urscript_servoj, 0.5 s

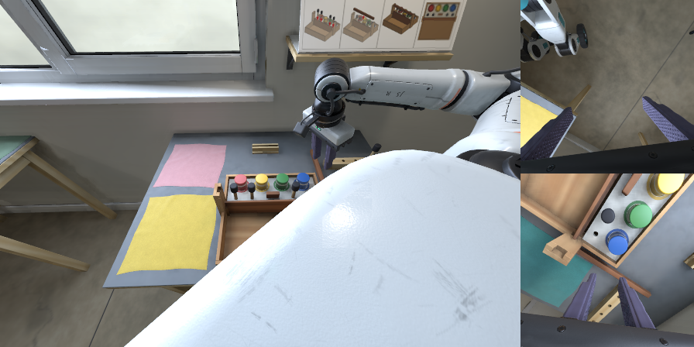R joints 93 95 -94 131 -100 101 -42, 282 -454 161, -6 -25 -97, 97 -22 0, 41. L joints -10 109 21 121 112 -89 36, 341 371 262, 0 0 -100, 0 100 0, 128. Torso joints 349. Base. Head -42 50. Camera 127 -52 553, 48 -43 -77, -67 -74 0
servoj([1.6309, 1.6535, -1.6385, 2.2886, -1.7487, 1.7674, -0.7272]) # right
rq_move(174) # right
servoj([-0.1665, 1.9031, 0.3652, 2.1084, 1.9481, -1.5583, 0.6242]) # left
rq_move(0) # left
set_torso([0.349])
set_base([0.000, 0.000, 0.0000])
set_head([-0.7331, 0.8742])

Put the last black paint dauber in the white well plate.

servoj([1.6662, 1.9062, -1.6625, 2.1272, -1.8455, 1.6760, -1.2508]) # right
servoj([-0.1656, 1.9051, 0.3667, 2.1081, 1.9499, -1.5597, 0.6248]) # left
set_torso([0.348])
set_base([0.000, 0.000, 0.0003])
